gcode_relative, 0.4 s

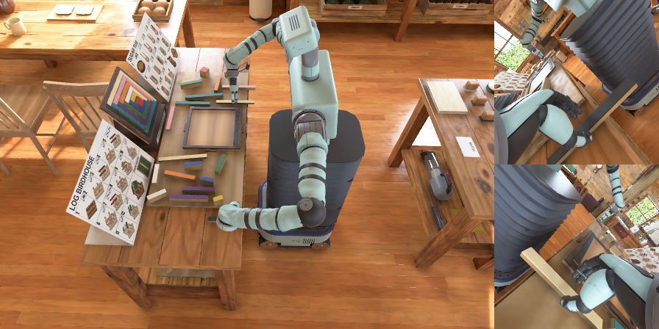R 359 -268 844, 0 0 -100, -1 100 0, 33, tips 13 17 104, 18 62 105, 4 63 105. L 327 407 830, 0 0 -100, 0 100 0, 34, tips 13 -16 104, 18 -63 106, 4 -63 105. Base. Camera 256 1052 2048, 2 -60 -80, -100 -3 -1

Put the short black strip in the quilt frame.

T1 G91 G1 X0.0 Y0.0 Z0.0 A0.0 B0.0 C0.0 S33.7
T2 G91 G1 X1.0 Y-0.1 Z-14.1 A0.4 B0.4 C0.0 S33.5
